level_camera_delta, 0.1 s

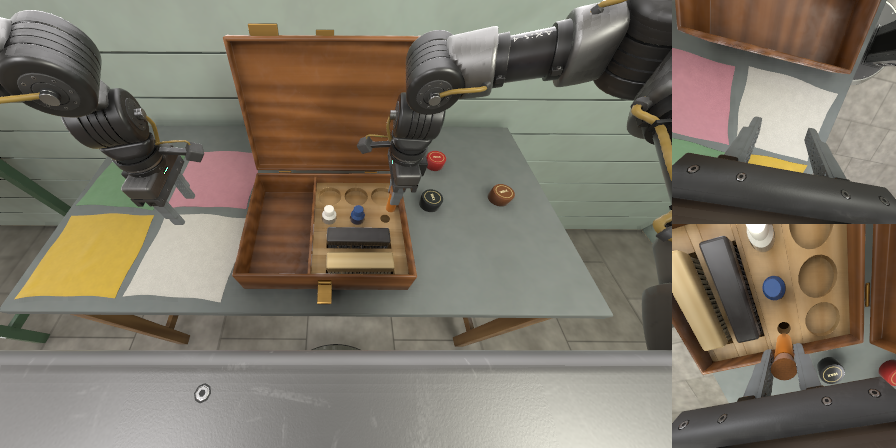R 140 473 388, 0 100 0, 0 0 100, 27. L -323 431 321, 0 100 1, -1 1 -100, 58. Base. Head 0 57. Camera 634, 0 84 54, 100 0 0

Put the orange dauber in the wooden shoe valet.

R495521501500500500495 L501500500 B500500500
